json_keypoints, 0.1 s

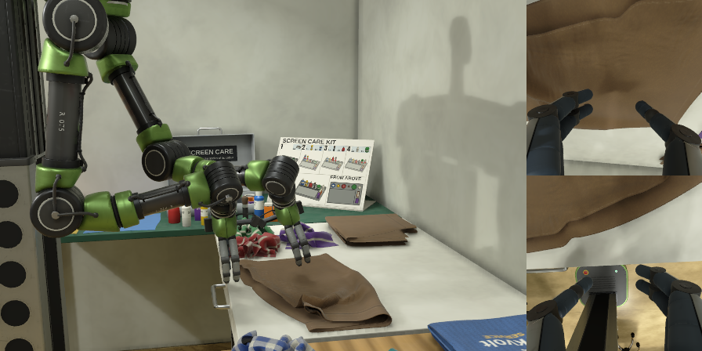R 372 -124 877, 7 -1 -100, 5 -100 1, 59, tips 0 -39 145, 12 38 147, -12 38 147. L 558 -35 878, 26 0 -97, -4 100 -1, 60, tips 0 39 146, 12 -38 147, -12 -38 147. Base. Camera 288 -1420 1326, 13 98 -17, 99 -13 -2
{"right": {"points": [363.5, -123.3, 996.7, 369.6, -84.4, 876.6, 373.4, -163.6, 877.4], "thumb": [0.0, -38.8, 145.2], "index": [11.5, 37.7, 146.6], "middle": [-11.5, 37.6, 146.6]}, "left": {"points": [526.6, -34.7, 993.9, 556.1, 4.9, 877.6, 559.0, -74.6, 878.4], "thumb": [0.0, 38.9, 145.8], "index": [11.5, -37.9, 146.8], "middle": [-11.5, -37.5, 146.7]}, "base": [0.0, 0.0, 0.000]}

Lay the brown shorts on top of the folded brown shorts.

{"right": {"points": [354.4, -85.3, 990.2, 360.0, -45.1, 870.5, 361.1, -124.9, 870.3], "thumb": [0.0, -39.1, 145.2], "index": [11.5, 37.7, 147.3], "middle": [-11.5, 38.0, 146.7]}, "left": {"points": [549.1, -59.4, 988.6, 572.8, -19.2, 871.0, 573.6, -99.2, 871.1], "thumb": [0.0, 39.3, 145.8], "index": [11.5, -37.9, 147.1], "middle": [-11.5, -37.6, 147.0]}}
